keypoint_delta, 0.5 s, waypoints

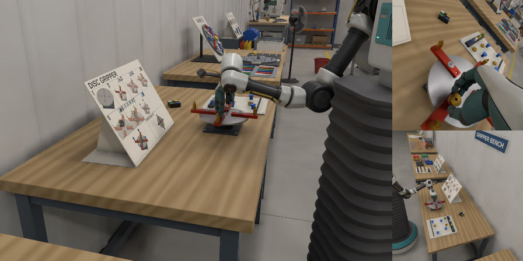R 97 417 1266, -1 100 -1, -8 1 100, 25, tips 15 26 124, 24 66 125, 6 65 125, -10 42 56, -22 41 51. Base. Camera 1327, 0 36 93, 100 -1 0

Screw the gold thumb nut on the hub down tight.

R501500499546500530456500475t500497500i500503500m500505500r500498507l500498507 B500500500
